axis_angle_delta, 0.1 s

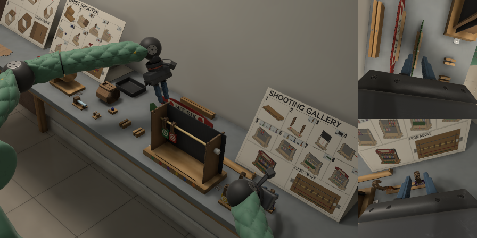R 813 -404 82, 83 -4 -56, -5 -100 0, 32. L 973 187 103, -2 -37 -93, -100 5 0, 24. Base. Camera -215 -821 1124, 64 50 -58, 64 -77 4

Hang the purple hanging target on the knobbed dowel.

right position: 0.0 0.0 0.0; gripper: 0.0
left position: 0.0 0.0 0.0
base: 0.0 0.0 0.0
